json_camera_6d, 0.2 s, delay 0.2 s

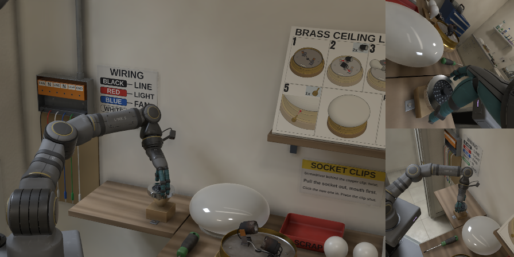R -96 172 1655, -2 95 33, 31 32 -90, 81, tips 14 -12 103, 19 92 102, 3 92 104. Base. Camera 800, 3 -95 -32
{"arm": {"position": [-0.096, 0.172, 1.655], "rotation": [0.951, -0.085, 0.298, 0.309, 0.316, -0.897], "gripper": 0.081, "thumb": [0.014, -0.012, 0.103], "index": [0.019, 0.092, 0.102], "middle": [0.003, 0.092, 0.104]}, "base": [0.000, 0.000, 0.000]}

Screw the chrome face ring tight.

{"arm": {"position": [-0.108, 0.108, 1.613], "rotation": [0.846, -0.389, 0.365, 0.492, 0.301, -0.817], "gripper": 0.081, "thumb": [0.013, -0.022, 0.097], "index": [0.018, 0.100, 0.097], "middle": [0.003, 0.101, 0.098]}, "base": [0.000, 0.000, 0.000]}
